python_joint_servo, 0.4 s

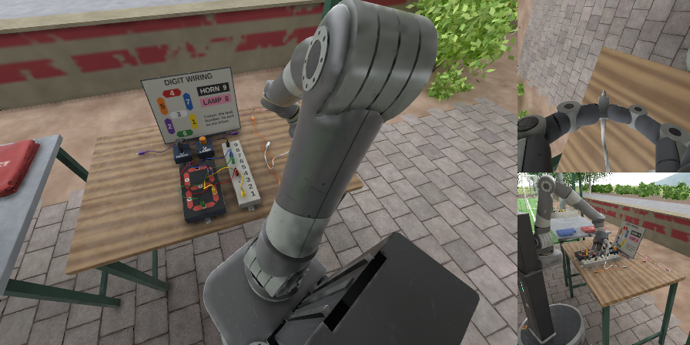R joints 89 13 51 124 -81 75 -107, 257 -424 1012, -39 -52 -76, 0 82 -57, 7, tips 0 -16 156, 30 126 156, 0 14 161, -30 127 155. Torso joints 697. Base. Head -40 53. Camera -3 108 1558, 46 -39 -80, -65 -76 0
arm.servo_j([1.555, 0.233, 0.889, 2.163, -1.415, 1.316, -1.861])
arm.gripper.move(0.007)
arm.move_thumb(0.000, -0.016, 0.156)
arm.move_index(0.030, 0.126, 0.156)
arm.move_middle(0.000, 0.014, 0.161)
arm.move_ring(-0.030, 0.127, 0.155)
torso.move(0.697)
base.move(0.000, 0.000, 0.000)
head.move(-0.707, 0.923)

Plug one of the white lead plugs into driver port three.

arm.servo_j([1.451, 0.279, 0.887, 2.123, -1.430, 1.494, -1.367])
arm.gripper.move(0.000)
arm.move_thumb(0.000, 0.005, 0.141)
arm.move_index(0.030, 0.126, 0.155)
arm.move_middle(0.000, -0.023, 0.130)
arm.move_ring(-0.030, 0.126, 0.155)
